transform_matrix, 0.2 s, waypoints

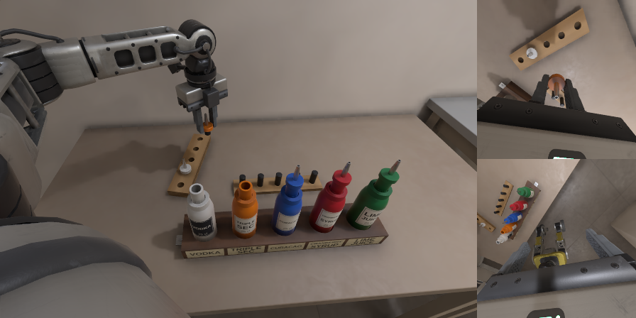R 371 -159 1302, 0 0 -100, 0 -100 0, 110. L 454 405 942, 1 1 -100, 97 -25 0, 30. Base. Head 36 45. Camera 106 48 1307, 57 42 -71, 59 -81 0
right matrix: 1.000 0.000 -0.001 0.371 0.000 -1.000 0.001 -0.159 -0.001 -0.001 -1.000 1.302; gripper: 0.110
left matrix: 0.247 0.969 0.005 0.454 0.969 -0.247 0.006 0.405 0.007 0.004 -1.000 0.942; gripper: 0.030
base: 0.000 0.000 0.000
head: 0.630 0.785

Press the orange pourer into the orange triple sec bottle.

right matrix: 1.000 0.000 0.000 0.371 0.000 -1.000 0.001 -0.159 0.000 -0.001 -1.000 1.302
left matrix: 0.246 0.969 -0.002 0.424 0.969 -0.246 -0.001 0.353 -0.001 -0.002 -1.000 0.969; gripper: 0.001
head: 0.627 0.784
